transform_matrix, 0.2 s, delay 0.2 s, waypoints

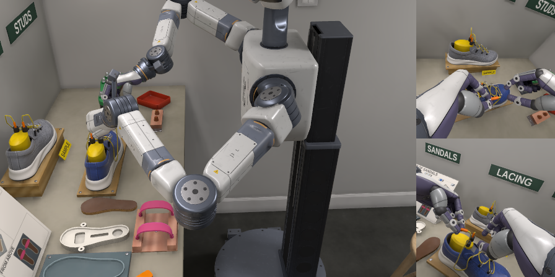R 545 -4 222, 32 44 -84, 90 13 42, 4, tips 15 32 124, 16 59 125, 6 44 74, -10 40 66, -22 39 60. L 541 65 216, -16 -77 -62, -98 6 18, 0, tips 16 -38 124, 17 -53 126, 7 -44 69, -10 -42 61, -21 -40 55. Base. Camera 272 1180 870, -2 -84 -54, -100 3 -1
right matrix: -0.297 0.898 0.324 0.545 0.888 0.134 0.441 -0.004 0.352 0.419 -0.837 0.222; gripper: 0.004; thumb: 0.015 0.032 0.124; index: 0.016 0.059 0.125; middle: 0.006 0.044 0.074; ring: -0.010 0.040 0.066; little: -0.022 0.039 0.060
left matrix: 0.104 -0.982 -0.158 0.541 -0.641 0.055 -0.765 0.065 0.760 0.181 -0.624 0.216; gripper: 0.000; thumb: 0.016 -0.038 0.124; index: 0.017 -0.053 0.126; middle: 0.007 -0.044 0.069; ring: -0.010 -0.042 0.061; little: -0.021 -0.040 0.055
base: 0.000 0.000 0.000

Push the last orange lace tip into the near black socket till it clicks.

right matrix: -0.331 0.885 0.327 0.542 0.889 0.177 0.422 0.004 0.316 0.430 -0.846 0.226; gripper: 0.007; thumb: 0.014 0.031 0.124; index: 0.016 0.062 0.124; ring: -0.010 0.040 0.067; little: -0.021 0.039 0.059
left matrix: 0.108 -0.980 -0.167 0.553 -0.550 0.081 -0.831 0.044 0.828 0.182 -0.531 0.198; thumb: 0.017 -0.042 0.123; index: 0.017 -0.049 0.125; ring: -0.009 -0.040 0.062; little: -0.020 -0.039 0.056
